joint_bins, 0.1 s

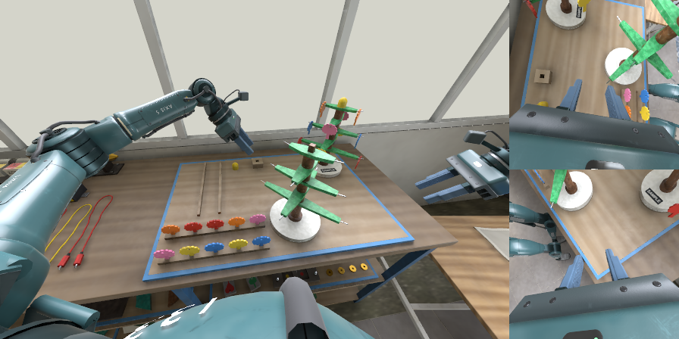R joints 78 63 -72 70 -63 89 -79, 513 -367 194, 4 58 -82, 100 -7 0, 42. L joints 84 39 -74 76 -73 73 -43, 579 136 229, 12 -58 -80, -98 -22 1, 44. Torso joints 391. Base. Camera 112 18 529, 75 16 -64, 21 -98 0

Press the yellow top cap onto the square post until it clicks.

128 128 128 128 128 128 128 98 124 129 126 123 122 121 134 103 128 128 128 128
